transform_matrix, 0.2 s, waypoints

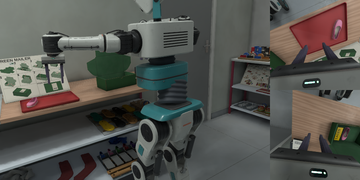R 517 -236 1032, 5 0 -100, 1 100 0, 40. L 508 463 973, 15 2 -99, 29 96 6, 67. Base. Camera -816 770 1253, 80 -54 -28, -57 -82 -6
right matrix: -0.999 0.015 0.046 0.517 0.015 1.000 0.003 -0.236 -0.046 0.004 -0.999 1.032; gripper: 0.040
left matrix: -0.947 0.285 0.150 0.508 0.291 0.957 0.016 0.463 -0.139 0.059 -0.989 0.973; gripper: 0.067
base: 0.000 0.000 0.000

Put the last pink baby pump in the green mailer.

right matrix: -0.999 0.015 0.045 0.517 0.015 1.000 0.003 -0.236 -0.045 0.003 -0.999 1.032
left matrix: -0.932 0.326 0.158 0.510 0.334 0.942 0.024 0.518 -0.141 0.075 -0.987 0.970
